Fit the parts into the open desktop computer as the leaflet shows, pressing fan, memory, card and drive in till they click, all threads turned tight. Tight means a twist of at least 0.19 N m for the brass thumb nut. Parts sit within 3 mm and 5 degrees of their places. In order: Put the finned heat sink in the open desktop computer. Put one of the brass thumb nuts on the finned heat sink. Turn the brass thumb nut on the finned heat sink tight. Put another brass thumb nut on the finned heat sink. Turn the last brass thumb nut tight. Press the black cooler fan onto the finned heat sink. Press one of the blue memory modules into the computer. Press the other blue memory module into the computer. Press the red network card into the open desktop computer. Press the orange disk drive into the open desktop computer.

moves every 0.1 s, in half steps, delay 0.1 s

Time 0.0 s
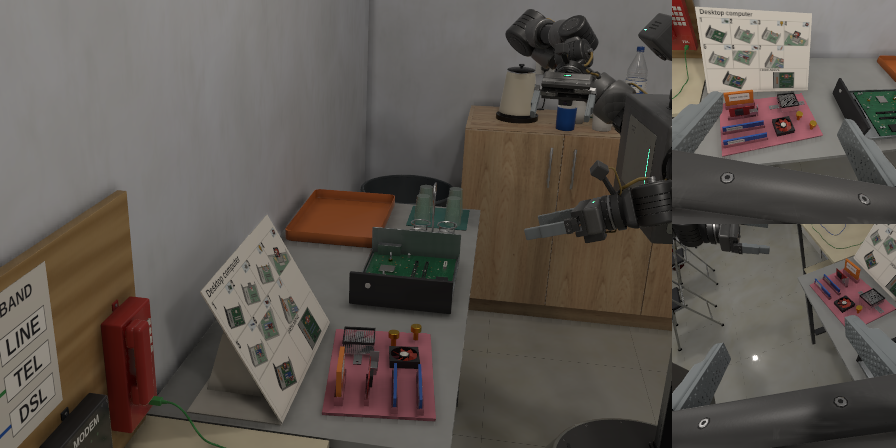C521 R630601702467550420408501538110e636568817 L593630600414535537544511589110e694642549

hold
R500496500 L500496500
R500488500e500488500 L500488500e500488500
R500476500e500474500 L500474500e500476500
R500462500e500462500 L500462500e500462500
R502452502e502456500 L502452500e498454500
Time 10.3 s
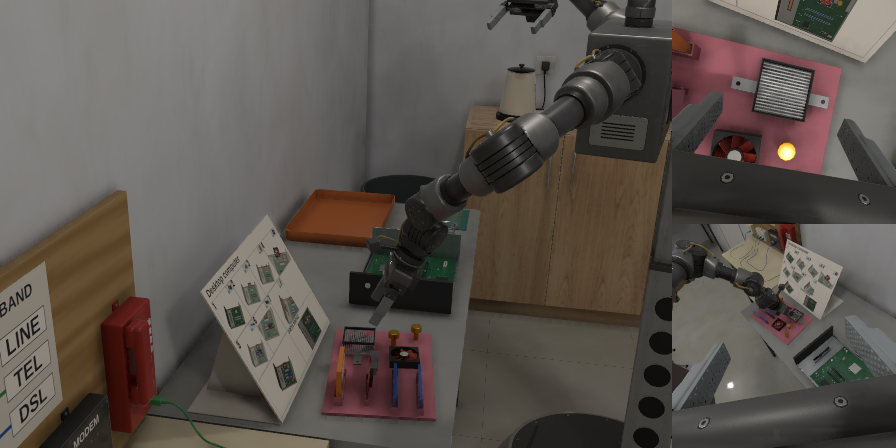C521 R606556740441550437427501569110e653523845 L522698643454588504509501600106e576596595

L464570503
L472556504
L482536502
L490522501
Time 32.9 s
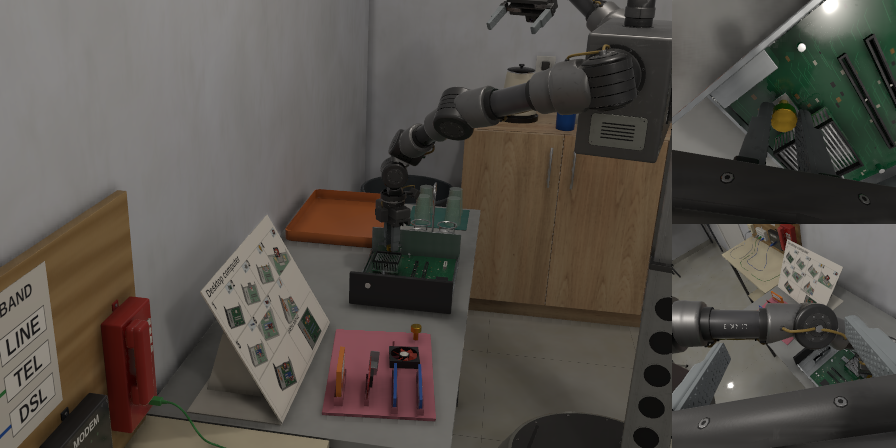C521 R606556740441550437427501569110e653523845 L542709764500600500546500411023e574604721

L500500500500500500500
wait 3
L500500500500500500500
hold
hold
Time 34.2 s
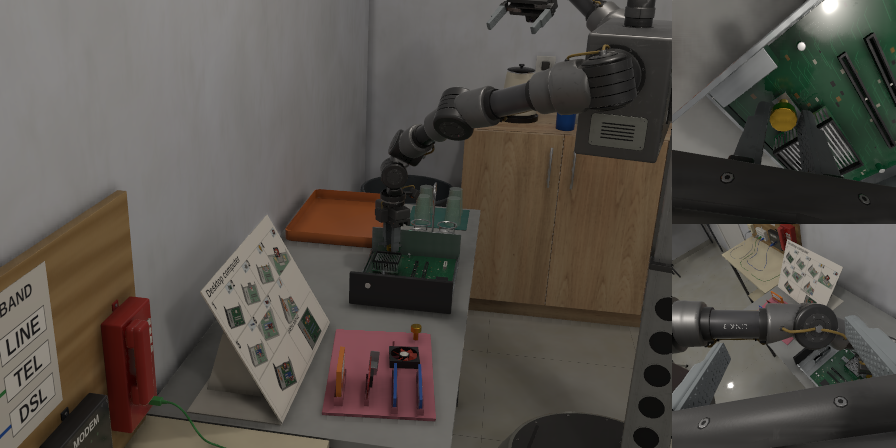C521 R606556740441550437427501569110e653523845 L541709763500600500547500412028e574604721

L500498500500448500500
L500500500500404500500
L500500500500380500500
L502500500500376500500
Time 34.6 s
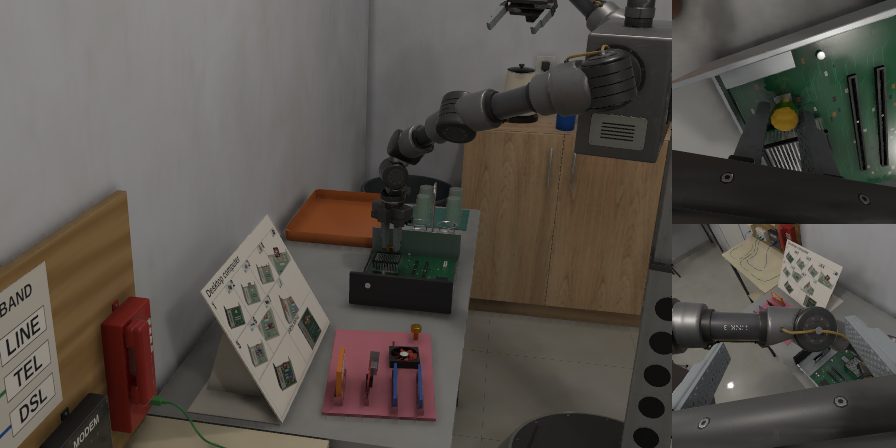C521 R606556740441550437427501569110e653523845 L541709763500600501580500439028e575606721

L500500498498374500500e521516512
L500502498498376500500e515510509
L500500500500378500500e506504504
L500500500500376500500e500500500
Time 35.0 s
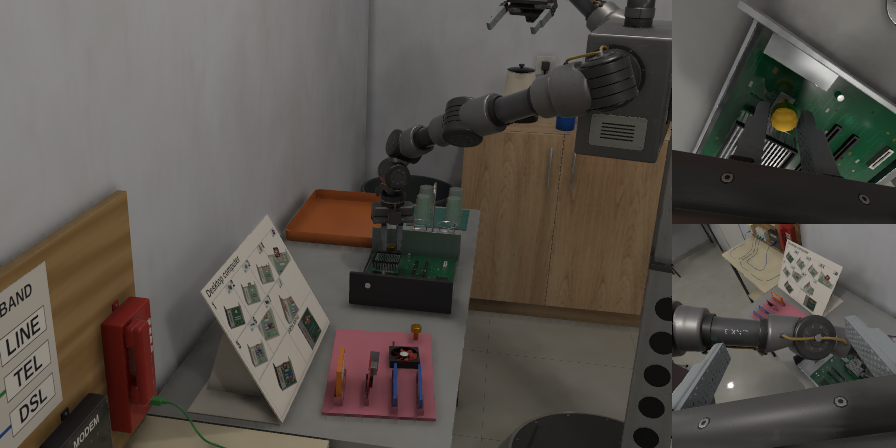C521 R606556740441550437427501569110e653523845 L541709763500600500598500521028e579610723

L500500498500374500500e500500500
L500500500500376500500e500500502
L500500500500374500500e500500500
L500500500500376500500e498500500
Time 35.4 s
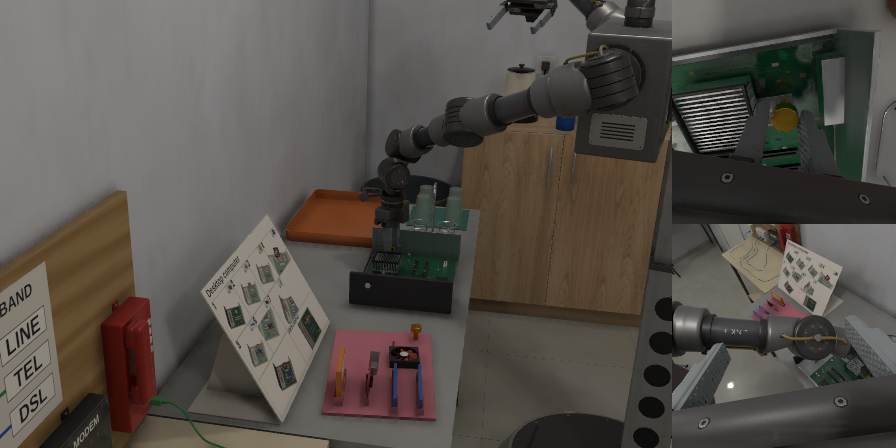C521 R606556740441550437427501569110e653523845 L541709763500600500548500588028e579610723

L500498500500374500500e500500502
L500500500500376500500e502502502
L500500500498376500500e502498502
L502500500498374500500e500498500
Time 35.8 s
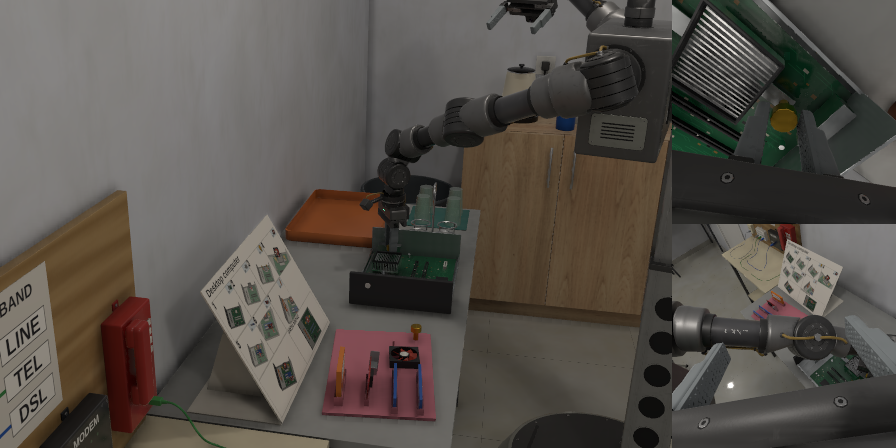C521 R606556740441550437427501569110e653523845 L541709763500600500465500594028e580610723

L502498500500374500500e500498500
L500500498500374500500e502502500
L498500498500374500500e500500500
L500500500500374500500e498500500
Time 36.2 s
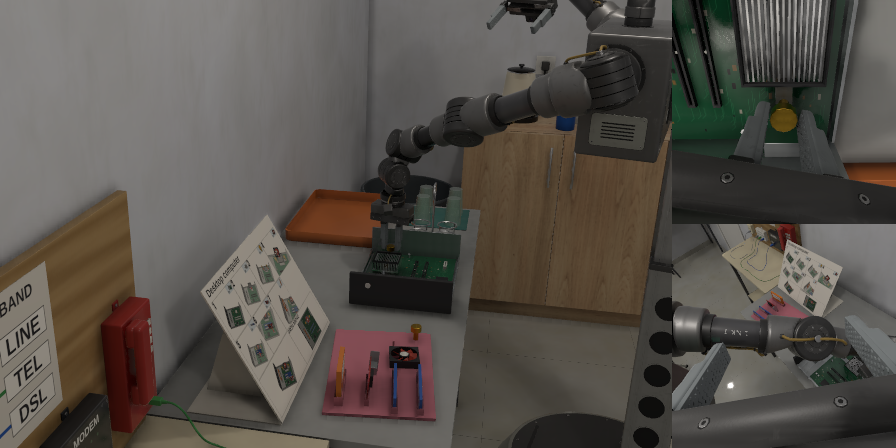C521 R606556740441550437427501569110e653523845 L541709763500600500406500534028e580610723

L500498500500376500500e498498498
L500500500500376500500e500500500
L500500500500374500500e502502500
L502500500500376500500e498500498
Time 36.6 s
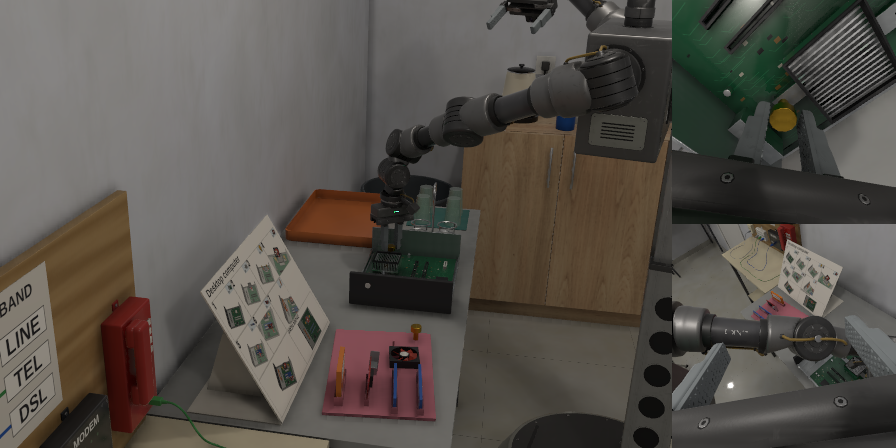C521 R606556740441550437427501569110e653523845 L541709763500600500413500451028e580610723

L502500500500374500500e502500500
L500500498500386500472e504502502
L500500500500428500500
L498500500500470500500
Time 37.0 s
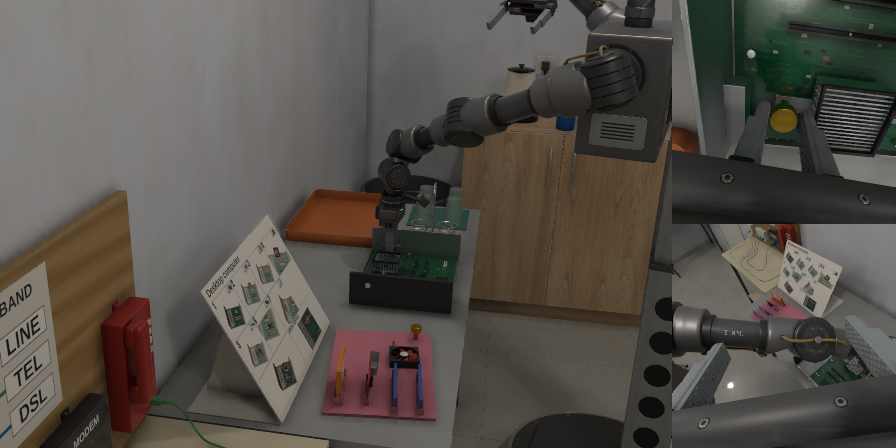C521 R606556740441550437427501569110e653523845 L542709763500600500475500403028e580610724

L500500500
L500500500500512500500
L500500500500556500500
L500500500500600500500
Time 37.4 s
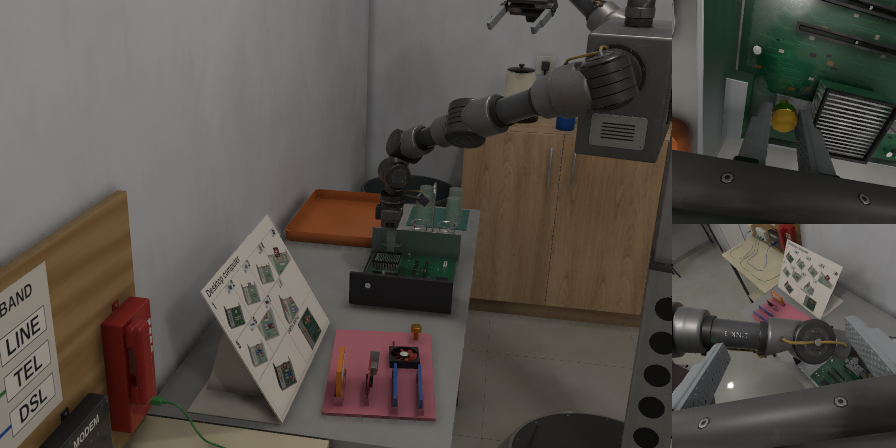C521 R606556740441550437427501569110e653523845 L542709763500600500475500403023e581610724

L500500500500626500500
L500500498500630500500e481482490
L500500498500630500500e490492495
L500500500500630500500e498498498
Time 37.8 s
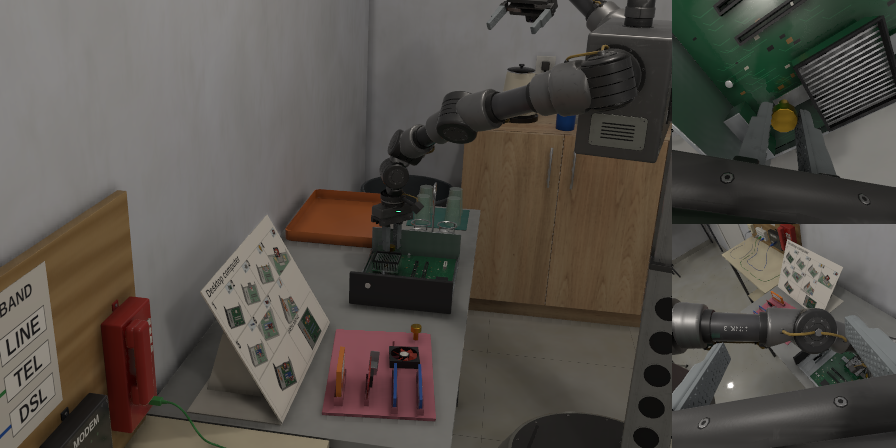C521 R606556740441550437427501569110e653523845 L541709763500600500411500455023e576606722

L500500500500628500500e500502500
L500500500500628500500e502502500
L500500500500628500500e502502500
L500500500500632500500e500500500
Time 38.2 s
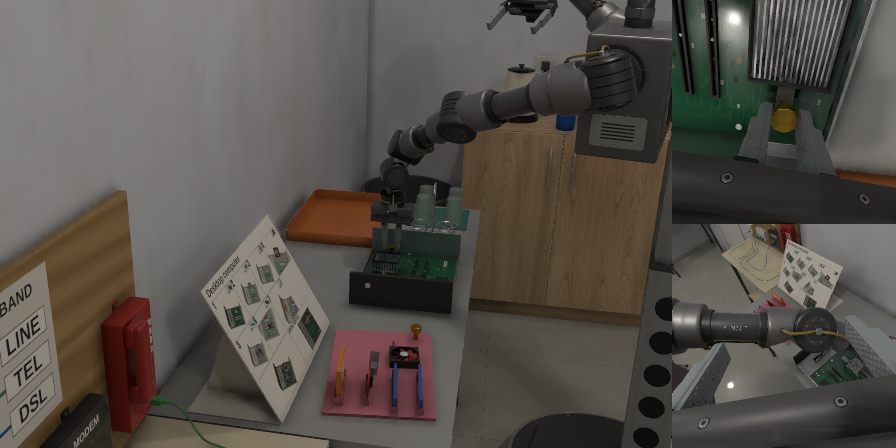C521 R606556740441550437427501569110e653524845 L541709763500600500409500540023e576606721

L500500500500630500500e500500500
L500500500500630500500e500500500
L500500498500630500500e500500500
L500500498500630500500e500500500
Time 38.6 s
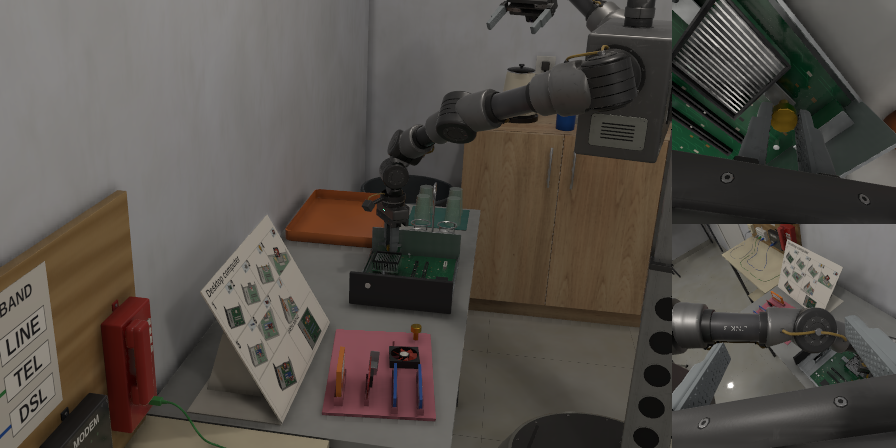C521 R606556740441550437427501569110e653523845 L541709763500600500475500597023e576606721

L500500498500630500500e498500500
L500500498500630500500e496498500
L500500498500628500500e498500500
L500500498500630500500e500500500
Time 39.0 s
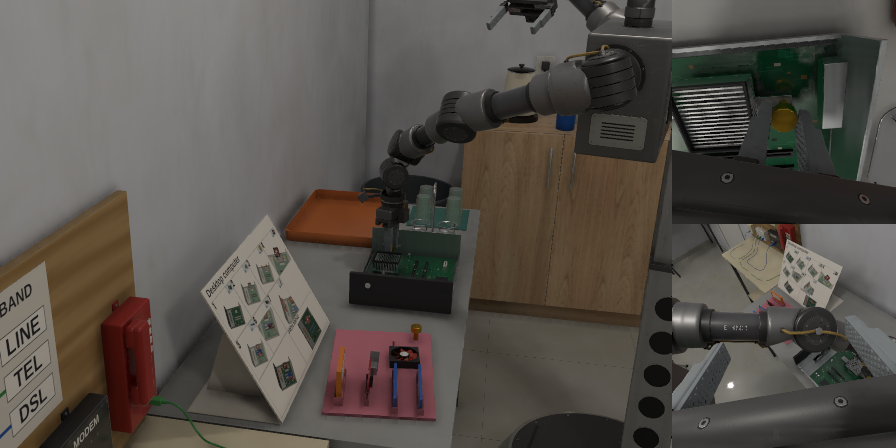C521 R606556740441550437427501569110e653523845 L541709763500600500560500580023e576606721

L500500498500628500500e500502500
L500500498500630500500e500500500
L500500498500632500500e500500500
L500500498500630500500e500500500
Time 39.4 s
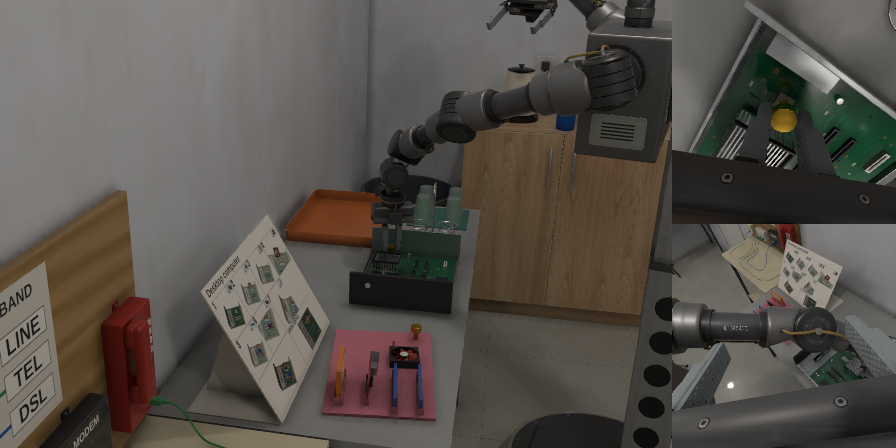C521 R606556740441550437427501569110e653523845 L541709763500600500600500503023e576606721

L500500498500630500500e498498500
L500500498500630500500e496496498
L500500498500630500500
L500500498500620500500
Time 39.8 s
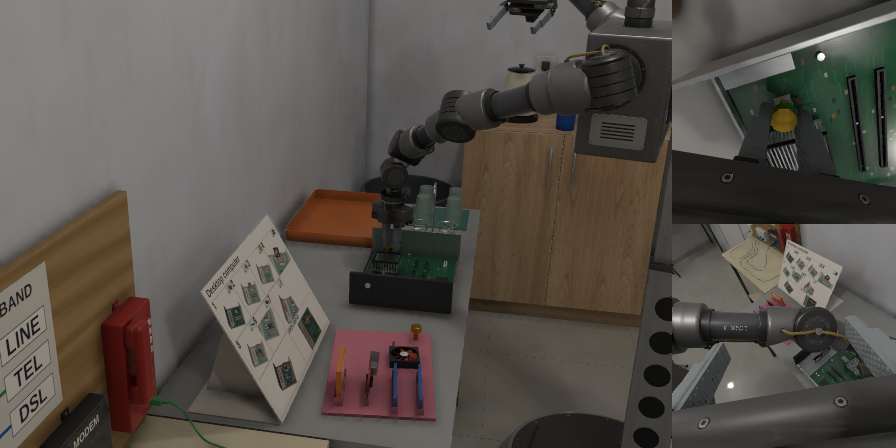C521 R606556740441550437427501569110e653523845 L542709763500600500565500424023e575606721

L500500498500576500500
hold
hold
L500500498500500500510
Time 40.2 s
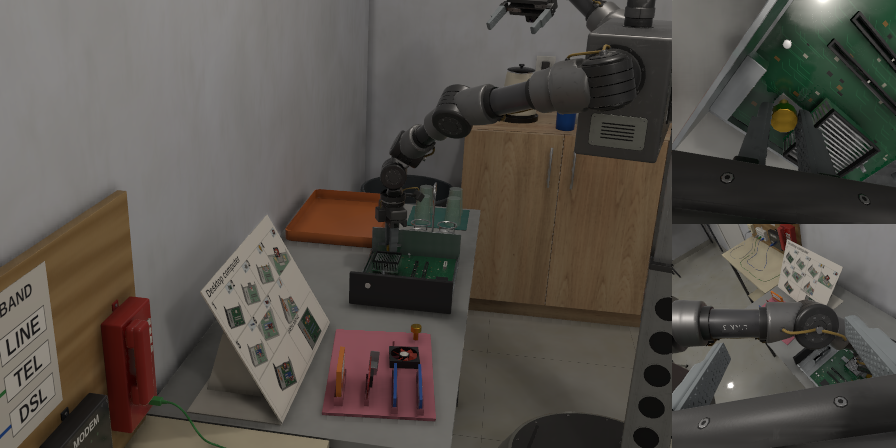C521 R606556740441550437427501569110e653523845 L542709763500600500525500403023e574603721

L500500498500500500505
L500498500500498500500
L500498502500468500500
L500498502500422500500
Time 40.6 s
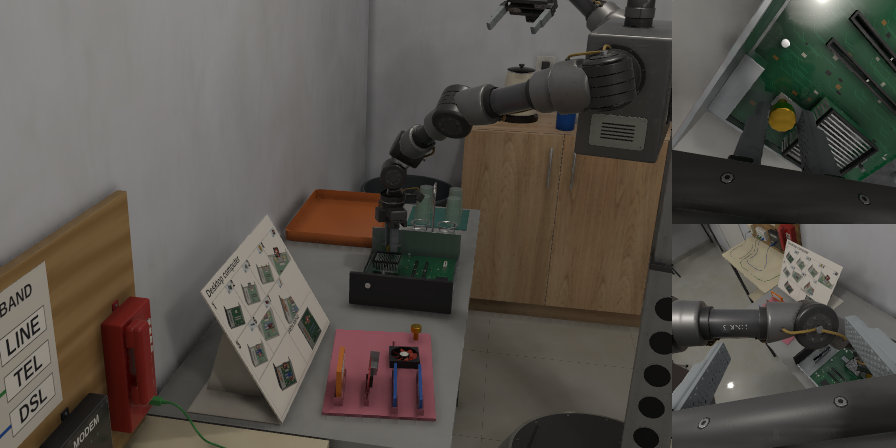C521 R606556740441550437427501569110e653523845 L541709763500600500526500404028e574603721

L500500500500386500500
L500500500500374500500e522532506
L500500500500372500500
L502502498500372500500e527524512
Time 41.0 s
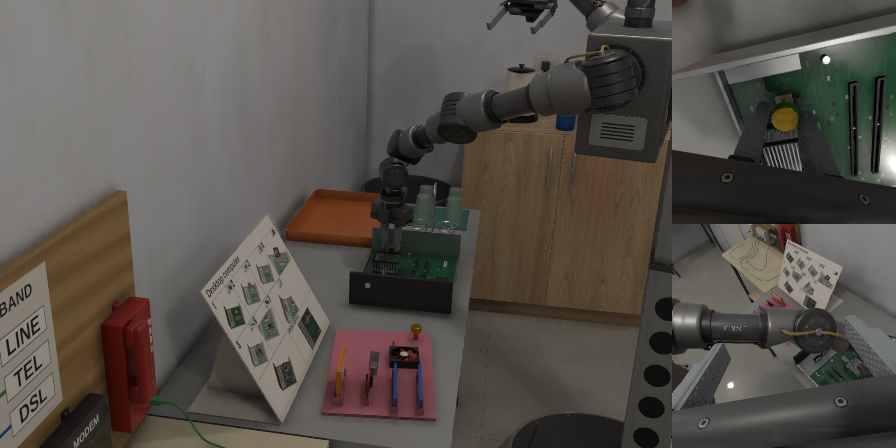C521 R606556740441550437427501569110e653523845 L541709764500600500586500449028e576607722

L500500498500372500500e515512507
L500500500500374500500e504502502
L500500500498372500500e500498502
L500500500498374500500e502500502
